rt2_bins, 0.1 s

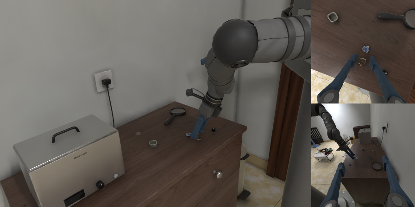R 373 -306 228, 56 78 -28, 82 -57 6, 124. L 467 27 34, 33 -17 -93, -45 -89 0, 42. Camera 484 880 553, 16 -90 -41, -99 -14 -8

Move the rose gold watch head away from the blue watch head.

0 128 128 128 128 128 128 0 128 128 126 128 128 128 168
